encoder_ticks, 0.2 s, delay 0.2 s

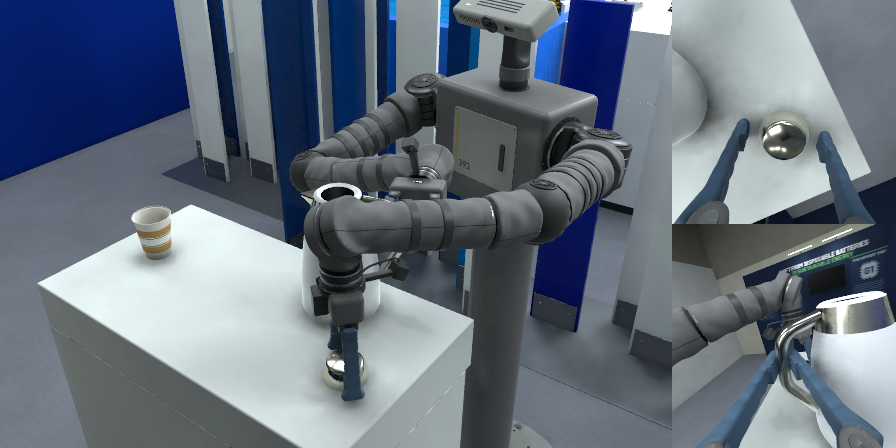R joints 74 7 -77 120 23 -92 -77, 522 192 162, 83 55 0, 55 -83 -6, 9. L joints 100 24 -91 45 -128 122 134, 700 269 20, 0 0 -100, 44 90 0, 105. Camera 1180 931 749, -50 -70 -50, -80 60 -4
2892,2127,1175,3416,2315,996,1175,9,3182,2320,1012,2565,596,3431,3568,105

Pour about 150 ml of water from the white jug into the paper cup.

2906,2127,1186,3418,2336,990,1162,0,3207,2315,1002,2554,597,3453,3549,124
